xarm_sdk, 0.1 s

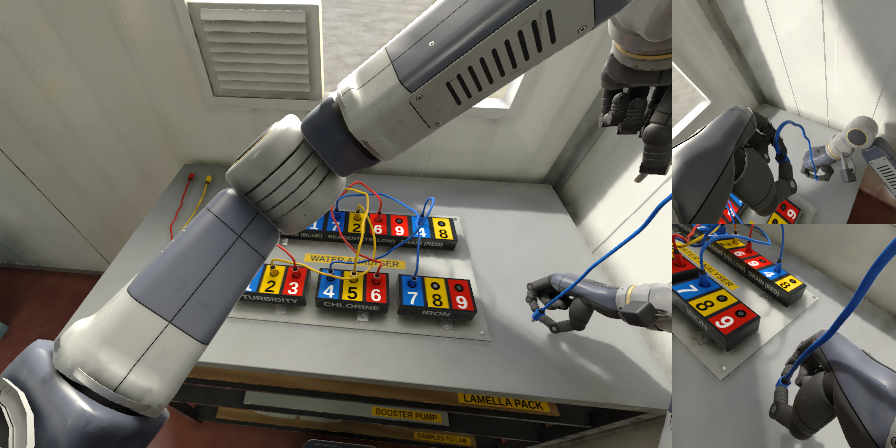R 405 -347 853, -11 32 -94, 94 33 0, 2, tips 18 33 107, 18 56 108, 7 43 71, -10 40 63, -21 39 57. L 380 -285 1209, -21 -27 -94, -79 61 0, 2, tips 17 -34 107, 19 -57 109, 6 -45 63, -10 -43 56, -22 -42 51. Base. Camera 112 4 1387, 68 7 -73, 9 -100 0
right.set_servo_cartesian([404.8, -347.1, 852.9, -180.0, -19.5, 109.1])
right.set_gripper_position(16)
right.move_thumb(18.3, 33.1, 106.8)
right.move_index(18.4, 56.5, 108.3)
right.move_middle(6.6, 43.3, 71.2)
right.move_ring(-9.7, 40.0, 63.4)
right.move_little(-20.9, 39.3, 57.2)
left.set_servo_cartesian([380.3, -284.7, 1208.9, 179.9, -20.0, -127.9])
left.set_gripper_position(16)
left.move_thumb(17.2, -34.3, 106.9)
left.move_index(18.7, -57.3, 108.8)
left.move_middle(6.4, -45.0, 62.7)
left.move_ring(-9.9, -42.9, 56.1)
left.move_little(-22.0, -41.6, 50.7)
base.move(0.0, 0.0, 0.0)

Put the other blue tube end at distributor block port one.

right.set_servo_cartesian([408.3, -331.8, 872.1, -180.0, -19.4, 109.2])
right.set_gripper_position(0)
right.move_thumb(21.2, 59.8, 88.7)
right.move_index(24.5, 31.4, 88.2)
right.move_middle(6.6, 43.3, 68.2)
right.move_ring(-9.7, 40.0, 60.4)
right.move_little(-20.4, 40.3, 55.1)
left.set_servo_cartesian([384.6, -262.7, 1201.2, 179.8, -20.0, -126.3])
left.set_gripper_position(0)
left.move_thumb(20.3, -58.8, 89.4)
left.move_index(24.4, -31.2, 86.5)
left.move_middle(6.5, -45.0, 62.6)
left.move_ring(-10.0, -43.1, 56.1)
left.move_little(-21.7, -41.7, 50.7)
base.move(-0.1, -0.2, 0.0)
